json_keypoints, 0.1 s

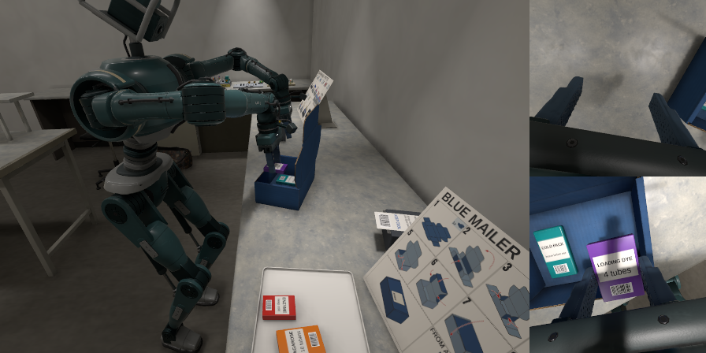R 454 -22 132, 14 -2 -99, -17 -98 -1, 49. L 471 303 137, 21 1 -98, 1 -100 0, 80. Base. Camera 586 -865 551, -17 86 -47, 98 18 -4
{"right": {"points": [437.6, -19.5, 251.1, 460.0, 12.2, 132.4, 448.1, -55.7, 132.0]}, "left": {"points": [445.8, 302.4, 254.1, 471.8, 253.4, 136.6, 471.0, 352.9, 137.1]}, "base": [0.0, 0.0, 0.000]}

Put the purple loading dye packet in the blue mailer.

{"right": {"points": [446.8, -3.7, 209.1, 469.6, 26.6, 90.4, 456.9, -39.0, 90.0]}, "left": {"points": [446.0, 302.4, 254.0, 471.9, 253.3, 136.6, 471.1, 352.9, 136.9]}}
